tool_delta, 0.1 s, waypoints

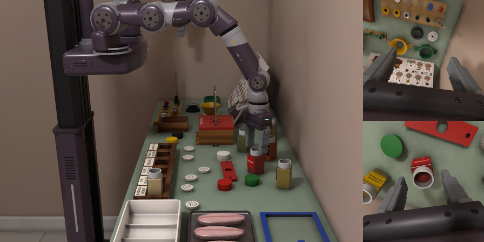R 232 552 1417, -1 100 0, -46 -1 89, 64. L -8 271 2206, 0 100 0, 4 0 100, 94. Base. Camera 649, -1 31 95, 100 3 0

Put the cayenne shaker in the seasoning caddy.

R501499533500500499500 L500499500500500500500 B500501500
